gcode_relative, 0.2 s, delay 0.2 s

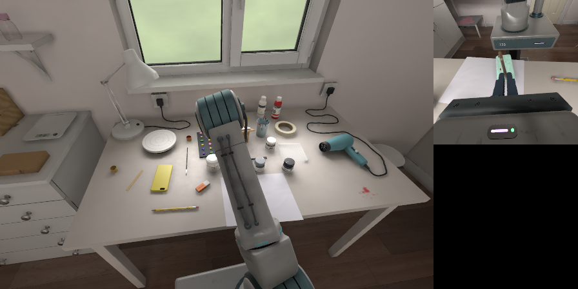R 453 -28 856, -86 -8 -51, -9 100 1, 5. Base. Head -11 42. Camera 5 134 1420, 72 -14 -67, -20 -98 0

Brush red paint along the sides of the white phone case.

G91 G1 X-0.9 Y1.1 Z-0.1 A0.0 B0.0 C0.0 S0.4
